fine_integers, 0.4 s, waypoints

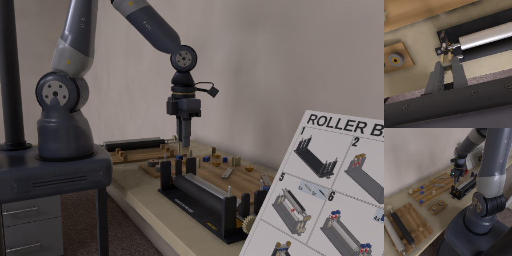R 343 -152 137, -1 0 -100, 0 -100 0, 16. Base. Camera -94 -979 337, 48 86 -17, 87 -49 0
34287,-15187,13706,31388,32,-79,1644,0,0,0

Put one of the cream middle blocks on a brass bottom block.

34312,-15141,12995,31396,66,-95,851,3,6,3
